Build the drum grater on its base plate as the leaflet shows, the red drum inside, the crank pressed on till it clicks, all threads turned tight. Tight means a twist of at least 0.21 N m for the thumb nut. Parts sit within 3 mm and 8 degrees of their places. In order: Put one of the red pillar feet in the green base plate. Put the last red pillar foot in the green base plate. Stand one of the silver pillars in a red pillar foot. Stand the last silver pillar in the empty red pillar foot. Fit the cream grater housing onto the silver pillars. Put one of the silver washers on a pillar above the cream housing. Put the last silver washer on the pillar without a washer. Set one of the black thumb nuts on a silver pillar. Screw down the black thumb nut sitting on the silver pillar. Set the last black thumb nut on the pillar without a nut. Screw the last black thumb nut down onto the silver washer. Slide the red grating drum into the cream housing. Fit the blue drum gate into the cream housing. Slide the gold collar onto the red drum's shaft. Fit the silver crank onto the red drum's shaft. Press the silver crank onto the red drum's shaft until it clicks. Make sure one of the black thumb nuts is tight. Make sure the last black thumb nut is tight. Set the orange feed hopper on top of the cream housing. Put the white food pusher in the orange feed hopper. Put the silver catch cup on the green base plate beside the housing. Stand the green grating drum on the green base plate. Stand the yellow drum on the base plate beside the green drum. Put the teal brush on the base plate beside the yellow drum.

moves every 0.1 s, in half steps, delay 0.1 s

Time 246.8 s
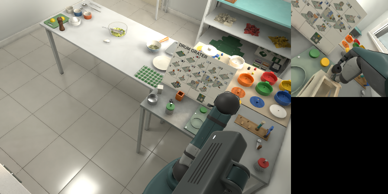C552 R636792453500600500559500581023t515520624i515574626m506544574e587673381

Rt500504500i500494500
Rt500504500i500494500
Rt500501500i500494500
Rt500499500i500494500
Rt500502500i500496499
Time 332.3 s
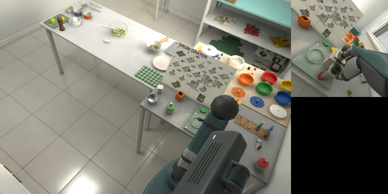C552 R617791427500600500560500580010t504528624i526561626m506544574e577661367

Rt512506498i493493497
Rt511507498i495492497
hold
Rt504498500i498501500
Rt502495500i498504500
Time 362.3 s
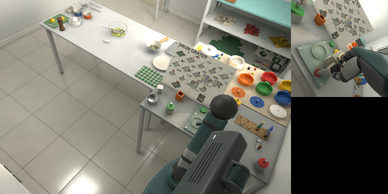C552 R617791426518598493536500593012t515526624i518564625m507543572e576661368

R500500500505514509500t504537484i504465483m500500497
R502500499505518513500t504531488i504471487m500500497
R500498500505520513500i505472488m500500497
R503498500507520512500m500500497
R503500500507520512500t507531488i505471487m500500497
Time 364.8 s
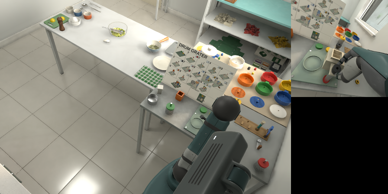C552 R617791426487598518581500558011t507529623i516564625m507545563e578661367

Rt521531488i504474490
Ri505474489
hold
hold
Rt515533486i503469486
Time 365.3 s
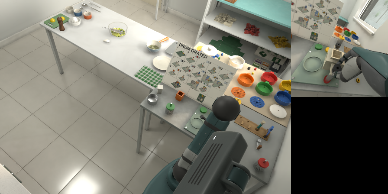C552 R616791426486597520583500556012t515528624i519565625m507545563e578661367

R504500502t514536483i503465483
R498500501500500500500t515537483
Ri506467484
hold
hold
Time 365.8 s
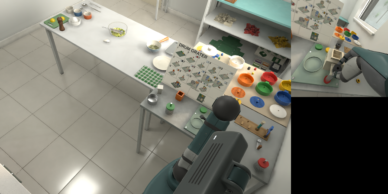C552 R616791426487597520583500556012t514527624i515565625m507545563e578661367

R503500498t514533487i505471488
R506498498501504502500t506514496i501487496
R506496498t499499500i500501500
R504494499t500497500i500503500
R504490499t501496500i500505500
R503488498t502494500i500507500m500499504
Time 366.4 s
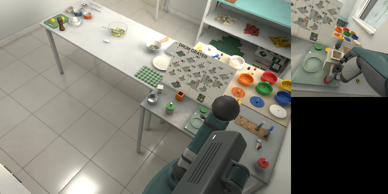C552 R616790426486597521583500555017t513524624i515567625m507545563e578661367

R503486498t502495500i500505500m500499506
R502488499t501497500
Rt501500500m499500506
Rm499500505
Rt500501500m500499505
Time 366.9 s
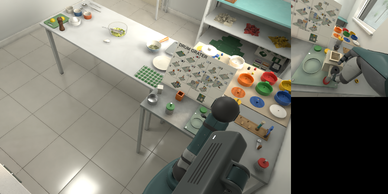C552 R617788426486597521584500555024t515520624i515573625m506544570e576660364

Rm500500502
Rm500500502
Rm500500501
R500500500499498498500
R498500501495490494500t500505499i500495499m500500499
R498498504490478487500t500501500i500499500m499500500
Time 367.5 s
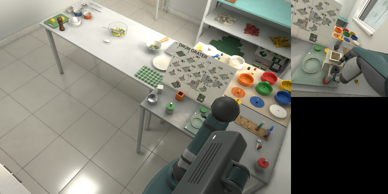C552 R617788426487597520583500556023t515520624i515573625m506543574e576660364

R498498504482466481500t500507499i500493499m500500499
R497498505479456476500t500498501i500501501m500500501
R494500505476450473500t500499500
R494500505478450472500t500497501
R494500505480454475500
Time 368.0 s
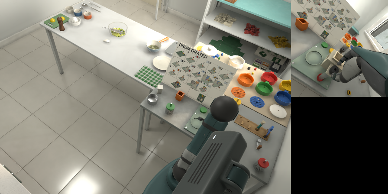C552 R617788426503600501558497582019t515522624i516571626m506543574e575659365

R494502502483460478500
R496512501489474486500
R498522501495488494500t500506500i499493500
R498518501499496498500
Rt500506500i500493500
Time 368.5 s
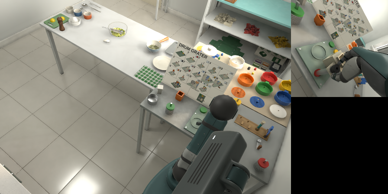C552 R616791426518598493536500593017t515524625i515569626m506543574e576660367

Rt500502499i500497499
Rt502518495i503481494m500500498
Rt504533487i506466485m500500497
Rt506544479i509457476
R500500500501506504500i509459476m500500497
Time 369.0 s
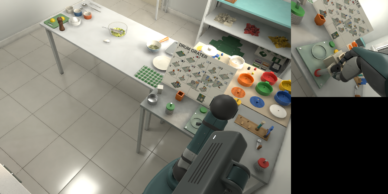C552 R616791426518598493536500593012t515527624i515564626m506544572e576661368

R500500500505514509500t506544478i509458475m500500497
R501500502506518511500t506543479i509459476m500500497
R501500502506520513500t506541481i508461479m500500497
R502500499506522513500t507539482i508463480m500500497
R502500499507520512500t507537484i507465483m500500497
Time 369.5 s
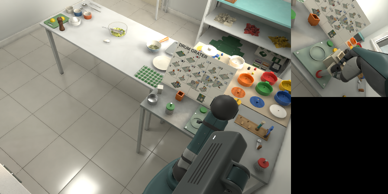C552 R617791426509600495548500588011t512527624i515563625m506544568e577661368

R502500499507518509500t508533487i506469486m500500497
R502500499507516509500t508531488i505471487m500500497
R502500499506514508500t510531488m500500497
R502500499505514506500t510530489i505471488m500501498
R502500499505514506500
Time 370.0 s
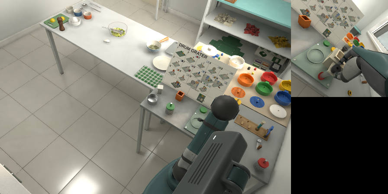C552 R617791426500600501560500580011t510528624i517564625m506544564e577661367

R500500500505512506500t511531488i504470486
R502500499505512506500
R502500499505514506500t513530489i504471488
R502500499506514508500
R502500499505514506500
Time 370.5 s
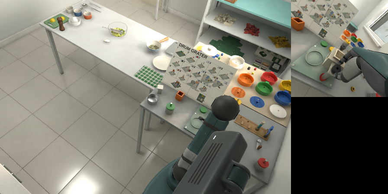C552 R617791426494600506569500573011t509528624i517564625m506545563e577661367

R502500499507512505500t515530489
R502500499507512505500
R502500499507512505500t516528489i502473488
R500502500506514508500
R500502500508514507500t517528490i502474489
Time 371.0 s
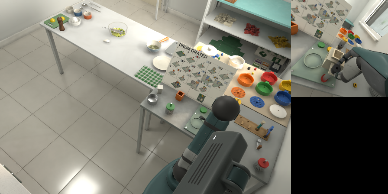C552 R617791426490599512576500565011t509528623i517563626m506545563e578661367

R502500499507512505500t519529489
R502500499505510503500
R502502499505510503500
R502502499507510505500t521530489
R502502499507510505500
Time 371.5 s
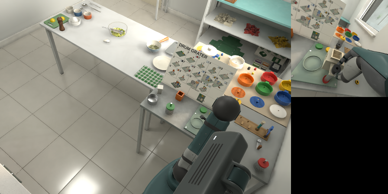C552 R617791426487598518581500558010t507528623i516563626m506545563e578661367

hold
R502502499501504502500
hold
hold
R498500501500500500500
hold
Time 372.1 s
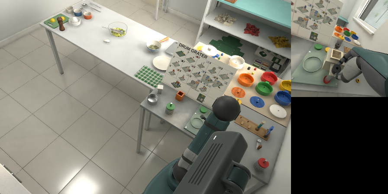C552 R617791426486597520583500556011t507528623i517564626m506545563e578661367

hold
hold
R503500500t514528490i504474490
R504500499501504502500t507513497i501488497
R504498499t500499500i499501500
R502494503t498497500i494503500
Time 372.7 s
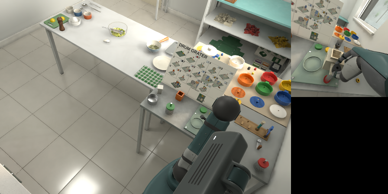C552 R617791426486597520583500555012t516527624i524564626m506545563e578661367

R501490502t499496500i498505500
R503488498t501493499i498508499m500499504
R502488499t502495500i498506499m500500506
R500488500t501498500m500500506
Rm500500506
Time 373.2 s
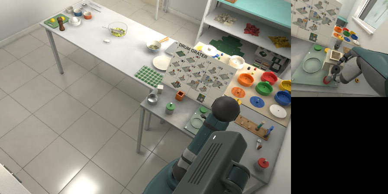C552 R617789426486597521584500555023t514520624i516572626m506544566e577660365

Ri499500500m500499505
Rt500501500m500499504
hold
hold
R512488493500504500500m500500501
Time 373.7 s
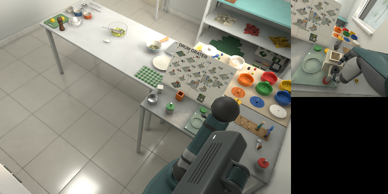C552 R617788426486597521584500555023t515520624i515573625m506543573e576660364

R530480484500508500500
R561484465500516500500
R589496448500524500500
R606506437500528500500
R607512436500528500500
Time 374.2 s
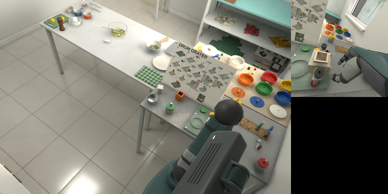C552 R631785418489597523590500543022t515520624i515573625m506543574e579659360

R589510445500524500500
R565506459500516500500
R536502474499508498500
hold
hold
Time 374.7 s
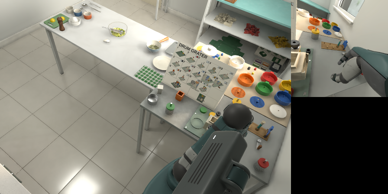C552 R648787409493597524596500528022t515520624i515573625m506543574e587662358

hold
hold
hold
B501500497
B506500488
B513500475
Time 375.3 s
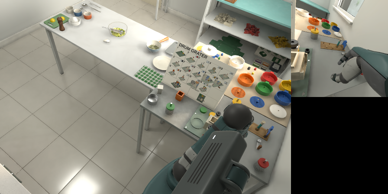C552 R648787408493597524596500528022t515520624i515573625m506543574e587661358

R500500503 B520499462
R500500503 B526499452
R501500499 B531499443
B535498435
B538498427
